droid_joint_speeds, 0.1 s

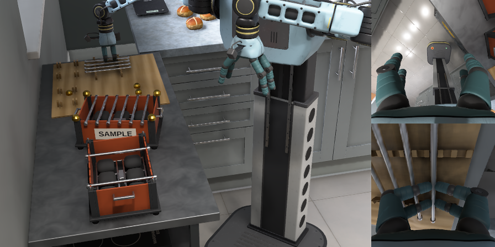R joints 91 121 -125 54 -62 66 -121, 26 -732 11, 8 9 -99, -70 -71 -13, 3, tips 19 -9 109, 19 10 109, -19 9 110, -19 -9 109. L joints 111 40 -88 111 -69 98 -17, 397 109 296, 0 0 -100, 0 -100 0, 112, tips 19 66 131, 19 -66 131, -19 -66 131, -19 66 131. Torso joints 792. Base. Camera 1554 735 960, -70 -50 -51, -56 82 -4

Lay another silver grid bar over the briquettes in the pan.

[-0.01, 0.00, 0.01, 0.01, 0.00, 0.00, 0.01, 1.00, 0.000, 0.016, -0.015, 0.000, -0.019, -0.024, 0.000, -0.020, -0.029, 0.000, 0.023, -0.029, 0.00, 0.00, 0.00, 0.00, 0.00, 0.00, 0.00, 0.00, 0.000, 0.000, 0.000, 0.000, 0.000, 0.000, 0.000, 0.000, 0.000, 0.000, 0.000, 0.000, 0.000, 0.000, 0.000, 0.00]
